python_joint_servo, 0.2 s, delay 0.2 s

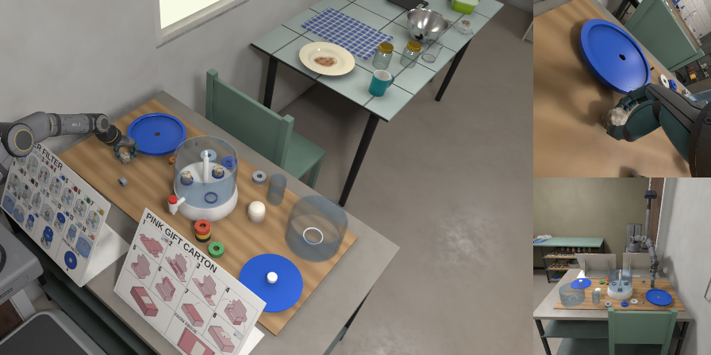R joints -27 73 -21 55 0 32 44, 646 134 38, -13 5 -99, 93 -34 -14, 28, tips 12 18 104, 20 59 105, 6 59 105. Torso joints 579. Base. Camera -43 -874 1317, 57 34 -75, 62 -78 11
arm.servo_j([-0.467, 1.269, -0.364, 0.961, 0.005, 0.551, 0.765])
arm.gripper.move(0.028)
arm.move_thumb(0.012, 0.018, 0.104)
arm.move_index(0.020, 0.059, 0.105)
arm.move_middle(0.006, 0.059, 0.105)
torso.move(0.579)
base.move(0.000, 0.000, 0.000)

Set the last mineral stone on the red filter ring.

arm.servo_j([-0.461, 1.198, -0.359, 1.028, 0.002, 0.549, 0.736])
arm.gripper.move(0.013)
arm.move_thumb(0.013, 0.031, 0.101)
arm.move_index(0.019, 0.052, 0.103)
arm.move_middle(0.005, 0.053, 0.103)
